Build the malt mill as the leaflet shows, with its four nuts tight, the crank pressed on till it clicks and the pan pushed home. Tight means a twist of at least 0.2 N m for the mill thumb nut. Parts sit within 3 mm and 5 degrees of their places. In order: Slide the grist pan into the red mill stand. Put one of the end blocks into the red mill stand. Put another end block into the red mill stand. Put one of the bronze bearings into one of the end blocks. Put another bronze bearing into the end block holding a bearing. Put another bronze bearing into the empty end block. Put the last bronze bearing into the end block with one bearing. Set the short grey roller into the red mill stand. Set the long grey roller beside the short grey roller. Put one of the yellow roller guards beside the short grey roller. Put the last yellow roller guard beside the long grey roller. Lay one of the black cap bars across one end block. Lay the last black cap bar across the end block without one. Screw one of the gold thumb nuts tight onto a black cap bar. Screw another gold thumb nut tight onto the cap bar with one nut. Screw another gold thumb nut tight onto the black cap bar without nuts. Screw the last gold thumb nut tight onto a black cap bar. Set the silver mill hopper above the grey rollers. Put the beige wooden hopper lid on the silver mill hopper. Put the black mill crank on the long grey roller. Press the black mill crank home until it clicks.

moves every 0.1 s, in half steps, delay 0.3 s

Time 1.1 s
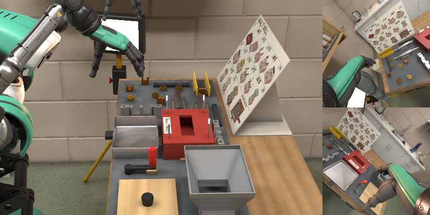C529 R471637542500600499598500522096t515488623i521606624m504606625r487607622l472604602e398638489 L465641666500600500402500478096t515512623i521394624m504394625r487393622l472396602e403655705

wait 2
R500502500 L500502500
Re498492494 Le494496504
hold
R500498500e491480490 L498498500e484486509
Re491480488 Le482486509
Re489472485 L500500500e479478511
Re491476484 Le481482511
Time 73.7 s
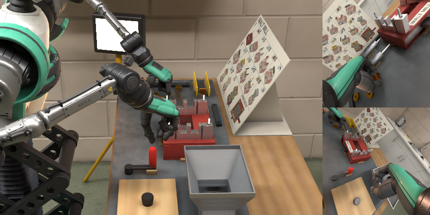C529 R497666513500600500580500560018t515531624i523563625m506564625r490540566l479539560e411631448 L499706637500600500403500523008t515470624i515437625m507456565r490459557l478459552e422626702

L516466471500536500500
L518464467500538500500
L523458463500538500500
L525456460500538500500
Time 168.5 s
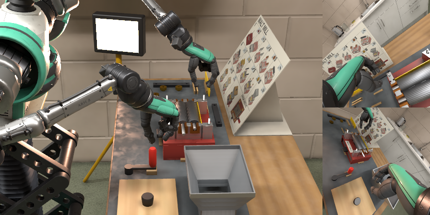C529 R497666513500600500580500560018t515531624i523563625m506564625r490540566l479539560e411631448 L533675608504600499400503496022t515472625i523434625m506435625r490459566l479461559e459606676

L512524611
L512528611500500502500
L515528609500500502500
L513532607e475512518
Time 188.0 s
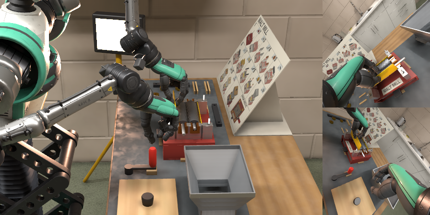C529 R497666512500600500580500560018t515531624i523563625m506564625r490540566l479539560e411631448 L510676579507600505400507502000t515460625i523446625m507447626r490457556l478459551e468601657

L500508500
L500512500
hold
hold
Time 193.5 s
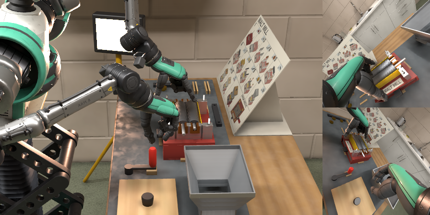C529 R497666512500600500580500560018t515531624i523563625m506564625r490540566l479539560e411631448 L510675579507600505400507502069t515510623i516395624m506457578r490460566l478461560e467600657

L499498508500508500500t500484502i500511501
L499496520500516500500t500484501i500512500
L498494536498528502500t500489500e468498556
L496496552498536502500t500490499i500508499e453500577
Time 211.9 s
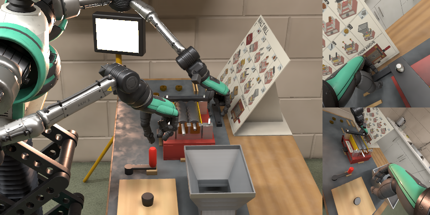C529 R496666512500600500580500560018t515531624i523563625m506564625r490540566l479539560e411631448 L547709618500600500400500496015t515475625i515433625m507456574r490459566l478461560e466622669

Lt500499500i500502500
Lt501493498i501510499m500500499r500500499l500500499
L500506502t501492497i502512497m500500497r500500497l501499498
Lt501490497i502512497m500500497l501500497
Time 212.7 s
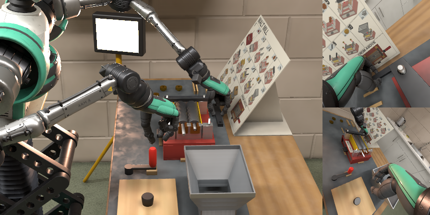C529 R497666512500600500580500560018t515531624i523563625m506564625r490540566l479539560e411631448 L547709618501600500400501496004t515466623i515437625m507456572r490459563l479461557e466623669

L496504500t501487496i503517495m500500497l500499498
L496498500t501485495i503518494m500500497r500499498l500499498
L498486500t501484495i503520493m500500497r500499498l500499498
L502458494
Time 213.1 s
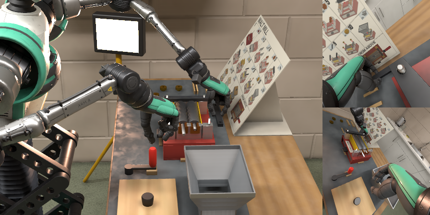C529 R497666512500600500580500560018t515531624i523563625m506564625r490540566l479539560e411631448 L547709618501600500400501496004t515465624i515437626m507456568r490459560l479460554e466623669

L507430484500502500500m500499498r500499498l500499499
L508414474500510500500t502482494l500499499
L508412466500518500500e496460498
L505418462500528500500e496458496
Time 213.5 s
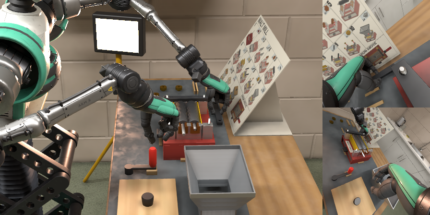C529 R497666513500600500580500560018t515531624i523563625m506564625r490540566l479539560e411631448 L547706618500600500400500496004t515466624i515439625m507456565r490459558l478459552e466621669

L501428460500536500500
L497438460500538500500
L493442457500538502500
L489444455500538502500
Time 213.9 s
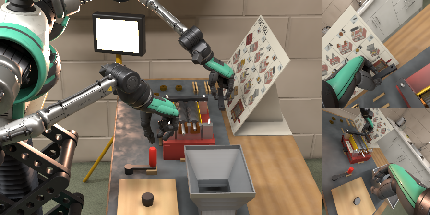C529 R497666512500600500580500560018t515531624i523563625m506564625r490540566l479539560e411631448 L549689612500600500400500507004t515466624i515439625m507455563r490458556l478458551e465613669

L487448453498538500500
L485452451498538500500
L483456451498538500500
L481460449500538500500
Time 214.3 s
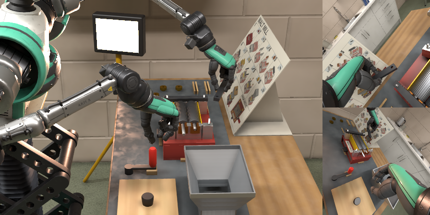C529 R497666513500600500580500560018t515531624i523563625m506564625r490540566l479539560e411631448 L547677603500600501406499534004t515466624i515439625m507455563r490458556l478458551e464610669

L479464448500538500500e509496485
L477468448500538500500e511500483
L475472448500538500500e511504483
L473480448498538500500e513508481
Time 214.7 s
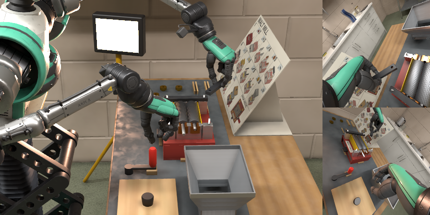C529 R497666513500600500580500560018t515531624i523563625m506564625r490540566l479539560e411631448 L543668593500600500418500558004t515466624i515439625m507455563r490458556l478458551e465609667

L473484450498538500500e513510481
L471490452500538500500e513510479
L471498454500538502500
L471502454500538502500
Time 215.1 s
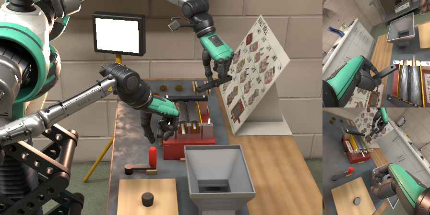C529 R497666512500600500580500560018t515531624i523563625m506564625r490540566l479539560e411631448 L538662582500600500437500578004t515466624i515439625m507455563r490458556l478458551e467610664

L469512458500538500500
L469518462498538500500
L468526464498538500500
L468538466500534500500
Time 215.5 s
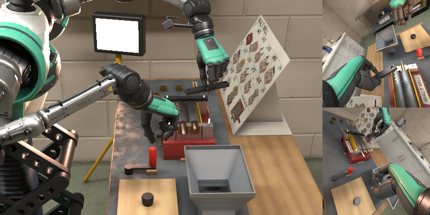C529 R497666512500600500580500560018t515531624i523563625m506564625r490540566l479539560e411631448 L532661573500600500461500592004t515466624i515439625m507455563r490458556l478458551e470613659

L468548468500530500500e509524481
L472552476500520502500
L477546484500512502500
L486532493
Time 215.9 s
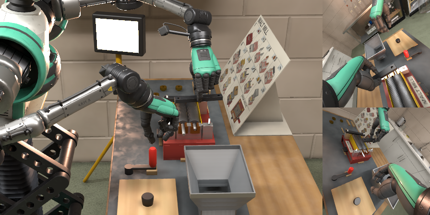C529 R497666513500600500580500560018t515531624i523563625m506564625r490540566l479539560e411631448 L525667565500600500486500599004t515466624i515439625m507455563r490458556l478458551e472618655

L496516498
L500504500
L500500500
hold
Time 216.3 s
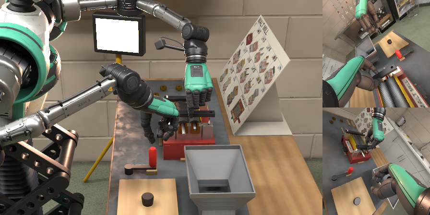C529 R497666512500600500580500560018t515531624i523563625m506564625r490540566l479539560e411631448 L521676562500600500497500600004t515466624i515439625m507455563r490458556l478458551e473623653

hold
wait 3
L496496500500498498500
L492496499502498496500
hold
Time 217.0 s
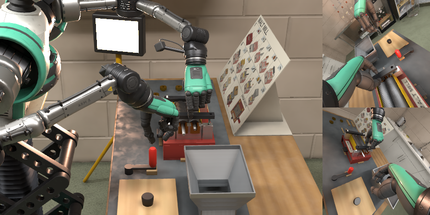C529 R497666512500600500580500560018t515531624i523563625m506564625r490540566l479539560e411631448 L521677562500600500496500600004t515466624i515439625m507455563r490458556l478458551e473623653

L498502500
L500504500
L500506502
L498504500i503517494m500500499r499499499
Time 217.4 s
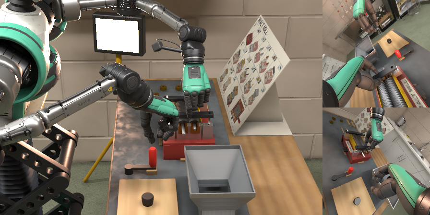C529 R497666512500600500580500560018t515531624i523563625m506564625r490540566l479539560e411631448 L520677562501600501495499600004t515466624i515439625m507455563r490458556l478458551e473622653

hold
L498502498
L500502498
L502502498
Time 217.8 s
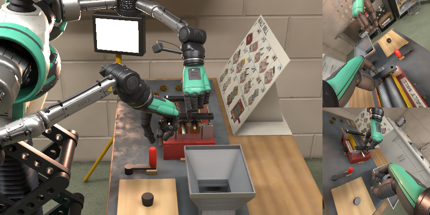C529 R497666512500600500580500560018t515531624i523563625m506564625r490540566l479539560e411631448 L520678562501600501495499600004t515466624i515439625m507455563r490457556l478458551e473623653

L502500500
L500502504
L498502504
L498506502
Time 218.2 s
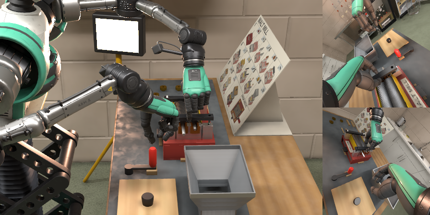C529 R497666512500600500580500560018t515531624i523563625m506564625r490540566l479539560e411631448 L520678561501600501495499600004t515466624i516439625m507455563r490457556l478458551e473623653

L498508500
hold
hold
hold
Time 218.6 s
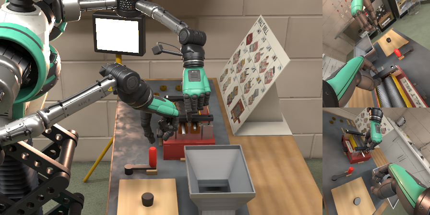C529 R497666512500600500580500560018t515531624i523563625m506564625r490540566l479539560e411631448 L520679562501600501495499600004t515466624i516439625m507455563r490457556l478458551e473624653

hold
Lt503482494
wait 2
L500502500
L500504500
L498506502
L498504502
L498504500
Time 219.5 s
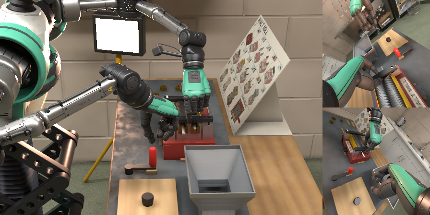C529 R497666512500600500580500560018t515531624i523563625m506564625r490540566l479539560e411631448 L520680562501600501495499600004t516466624i516439625m507455563r490457556l478458551e473624653

L498504496
L498504500
L500502506
L500500502
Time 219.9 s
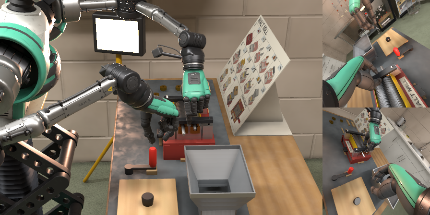C529 R497666512500600500580500560018t515531624i523563625m506564625r490540566l479539560e411631448 L520681562501600501495499600004t516466624i516439626m507455563r490457556l478458551e473625653

L500500496
L502500500
L502498506
L502498502
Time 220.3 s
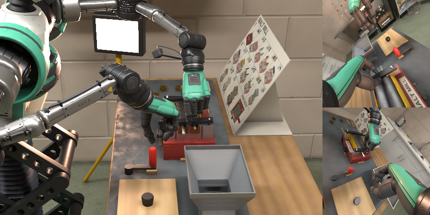C529 R497666512500600500580500560018t515531624i523563625m506564625r490540566l479539560e411631448 L520682562501600501495499600004t516465624i515438626m507455563r490457556l478458551e473625653

L502498494
L502498498e500492496
L500498504
L498500504
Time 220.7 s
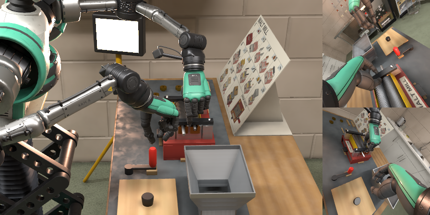C529 R497666512500600500580500560018t515531624i523563625m506564625r490540566l479539560e411631448 L520682562501600501495499600004t516465624i516438626m507455563r490457556l478458551e473625653

L496502500
hold
hold
hold
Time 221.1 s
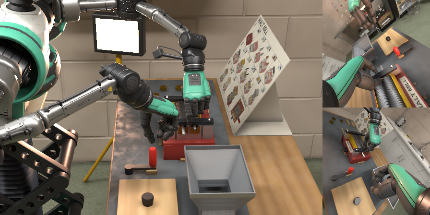C529 R497666512500600500580500560018t515531624i523563625m506564625r490540566l479539560e411630448 L520682562501600501495499600004t516466624i516438626m507455563r490457556l478458551e473625653

Lt501487495i502514495
L500500500t501495499i501505499
Lt500501500i500499500
Lt500501500i500499500
Lt500501500i500498500
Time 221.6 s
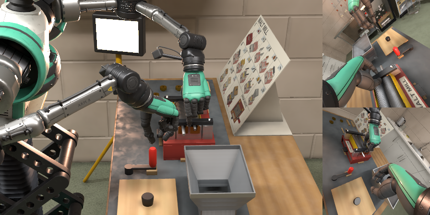C529 R497666512500600500580500560018t515531624i523563625m506564625r490540566l479539560e411631448 L520682562501600501495499600004t516466624i515438626m507455563r490457556l478458551e473625653

Lt500502500i500498500
Lt500506500i500495500m500500502r500501501l500501501
Lt500507500m500501506r500501502l500500503
Lr500502506l500501504
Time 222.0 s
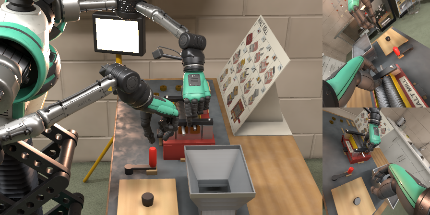C529 R497666513500600500580500560018t515531624i523563625m506564625r490540566l479539560e411631448 L520683562501600501495499600008t516468625i516436626m507455563r490457556l478458551e473625653

Lt499502500m499500506r500501504l501502506
Lm499500506
Lm500501504r500502503l501500502
Lm500501503r500502503l500500502
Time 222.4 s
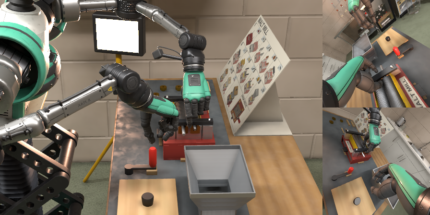C529 R497666512500600500580500560018t515531624i523563625m506564625r490540566l479539560e411631448 L520683562501600501495499600016t516475625i516431626m507456568r490459560l478459555e473625653

Lr500501503
hold
L500498500r500499501l501501501
L500492500r500499501
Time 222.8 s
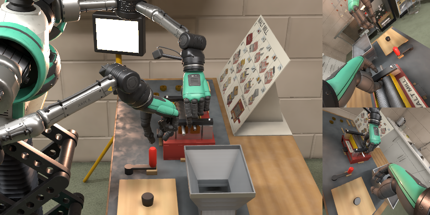C529 R497666512500600500580500560018t515531624i523563625m506564625r490540566l479539560e411631448 L520682562501600501495499600016t515475625i516431626m506457574r490461564l478460559e473625653

L500484500r500499501
L500474500
L498466500
L498470500
L500478500
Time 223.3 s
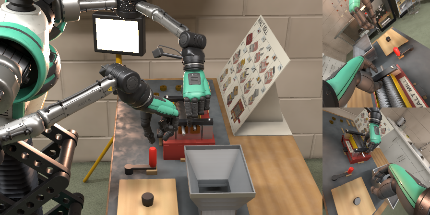C529 R497666512500600500580500560018t515531624i523563625m506564625r490540566l479539560e411631448 L520681562501600501495499600016t515475625i516431626m506457574r490460565l479461560e473624653

hold
hold
hold
Li499500500
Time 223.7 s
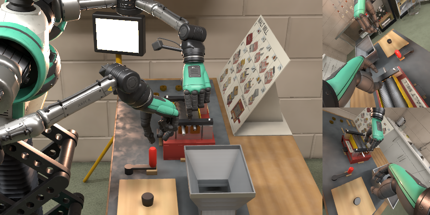C529 R497666512500600500580500560018t515531624i523563625m506564625r490540566l479539560e411631448 L520675562501600501495499600016t515475625i516431626m506457574r490460566l479461560e473622653

Lt500504501i500495501m500500505
Lt500515502i502483502m499495523
L500498500t500527501i505473501m498471544
Lt500531497i505471497m499449543
Lt500522496i506481496m500451526
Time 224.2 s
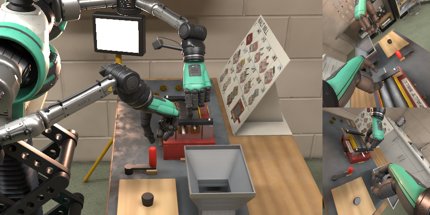C529 R497666512500600500580500560018t515531624i523563625m506564625r490540566l479539560e411631448 L520675562501600501495499600020t515477625i515428627m506457577r490460566l479461560e473622653

Lm502464506
Lm502482500
hold
hold
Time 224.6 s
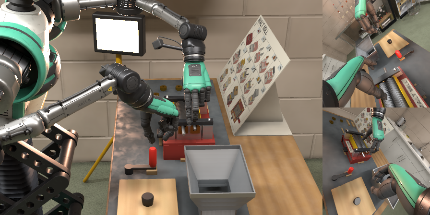C529 R497666512500600500580500560018t515531624i523563625m506564625r490540566l479539560e411631448 L520675562501600501495499600092t515510624i522398626m505406626r490460566l479461560e473622653

hold
L497494510500498500500t500494502i501500500m500502500
L494488524t500488502i501506500m500507500
L489484547500490500500t500484501i500510500m500512500e479484549
L485484569500480500500i500509499m500512500e467478568
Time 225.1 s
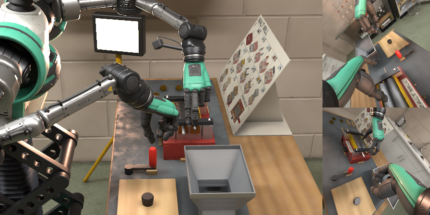C529 R497666512500600500580500560018t515531624i523563625m506564625r490540566l479539560e411631448 L520675562501600501495499600096t515512623i523397625m507394625r490460566l479461560e473622653

L482488583500468500500t500492499i500509499m500512500e457478579
L480494589500460502500t500490500i500511500m500512500e446480583
L480502589500458502500t500486500i500513500m500512500e440484580
L482506589500460500500i500512500m500512500e439490572
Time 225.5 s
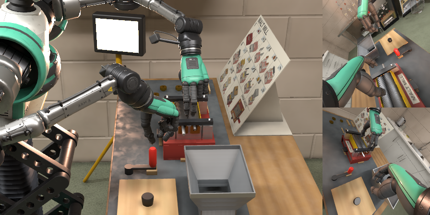C529 R497666512500600500580500560018t515531624i523563625m506564625r490540566l479539560e411631448 L518672570502600501488499599074t515496625i523408626m507405625r490460566l479461560e469619662

L482512587500462500500t500497500i500505500m500505500e437496566
L482512587500462502500t500498500i500504500m500505500e434496562
L480514587500462502500t501498500i500502500l500500499e434500554
L480516587500464502500t500499500e432508550
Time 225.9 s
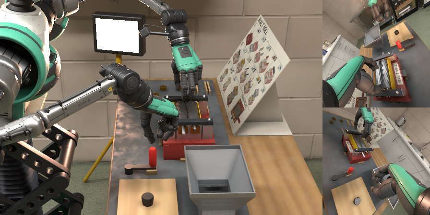C529 R497666512500600500580500560018t515531624i523563625m506564625r490540566l479539560e411631448 L515672589501600501461500592046t515483624i524422625m507420625r490460566l479461560e458616679

L480518587502466500500t500496499i500502499m500503499e433512544
L482522587502466500500t500500499i501500500m500501500e431512539
L482522585500466500500t500501500i500499500
L482524585500466502500l500500501
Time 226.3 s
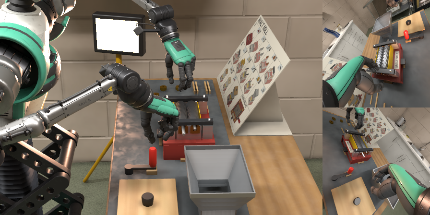C529 R497666513500600500580500560018t515531624i523563625m506564625r490540566l479539560e411631448 L512675607501600500437500578040t515481625i524426625m506425625r490460566l479461559e445616691

L480528585502466502500
L482526585502464500500
L482528585500464500500
L482530585500462500500
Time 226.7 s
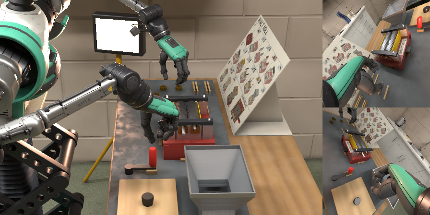C529 R497666512500600500580500560018t515531624i523563625m506564625r490540566l479539560e411630448 L509680625500600500420500560040t515481624i524426625m507426625r490460566l478461559e430619699

L482532583500460500500
L482534583502458502500
L482536581502456502500
L483540577500456500500
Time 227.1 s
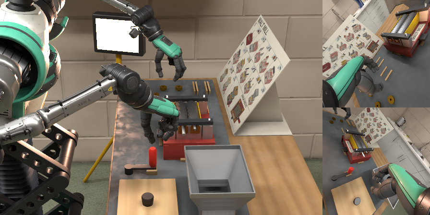C529 R497666513500600500580500560018t515531624i523563625m506564625r490540566l479539560e411630448 L506686642500600500407500538040t515481624i524425625m507426625r490460566l478461560e417623703

L486542565500464498500
L491542549502476500500
L494534530502488500500
L497522512
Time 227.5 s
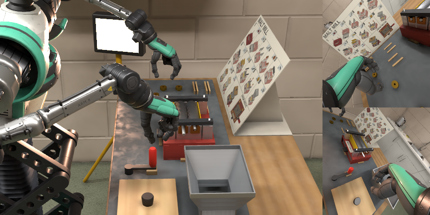C529 R497666512500600500580500560018t515531624i523563625m506564625r490540566l479539560e411630448 L502694659500600500400500508040t515481624i524425625m507426625r490460566l478461560e407625704

hold
L500502500500500500500
hold
hold
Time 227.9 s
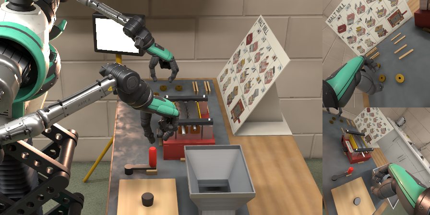C529 R497666513500600500580500560018t515531624i523563625m506564625r490540566l479539560e411630448 L501701666500600500400500496040t515481624i524425625m507426625r490460566l478461560e405626704

L500504500
L502510500
L502522500
L500528502
L500530500
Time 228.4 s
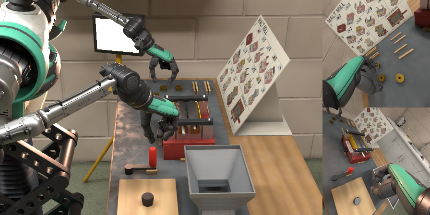C529 R497666513500600500580500560018t515531624i523563625m506564625r490540566l479539560e411630448 L501701666500600500400500496040t515481624i524425625m507426625r490460566l478461560e405626704

L500526500
L500518500
L500508500
L500502500
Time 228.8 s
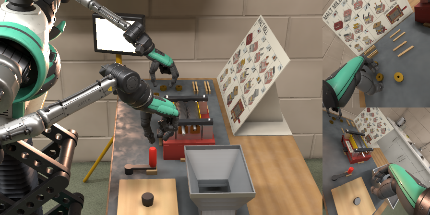C529 R497666513500600500580500560018t515531624i523563625m506564625r490540566l479539560e411630448 L502706667500600500400500496040t515481624i524425625m507426625r490460566l478461560e408627704

hold
hold
Lt500497500i500502500m500503500
Lt500495500i500504500m500505500
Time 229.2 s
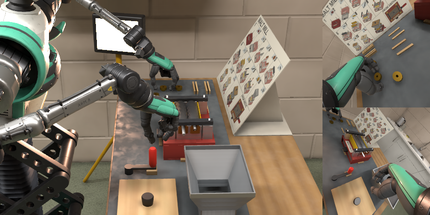C529 R497666513500600500580500560018t515531624i523563625m506564625r490540566l479539560e411630448 L502709667500600500400500496040t515481624i524425625m507426625r490460566l478461560e409627704

Lt500495500m500505500
Lt500496500i500504500m500505500
Lt500496500i500504500m500505500
Lt500496500i500504500m500505500
Lt500496500i500504500m500505500
